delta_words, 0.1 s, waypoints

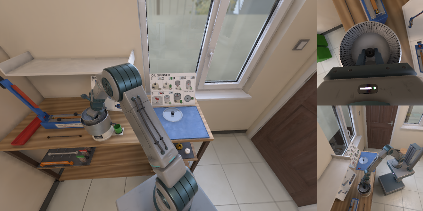R -425 587 527, -44 89 12, 26 0 97, 24. Base. Head -31 43. Camera 1587, 0 68 74, 100 0 0

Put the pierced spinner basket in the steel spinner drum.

R down 9 close 11 B500500500 E501500
